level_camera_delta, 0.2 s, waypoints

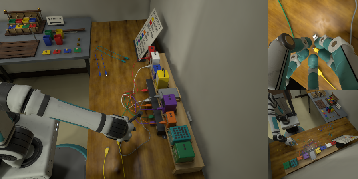R -37 782 382, 9 91 41, -27 42 -87, 19, tips 0 -18 147, 16 -4 148, 10 14 146, -10 14 146, -15 -4 148. Base. Camera 906, 1 78 63, 100 -1 0

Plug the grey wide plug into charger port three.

R487539498454499511532t500483500i516493499m510514500r491514500l483493499 B500500500
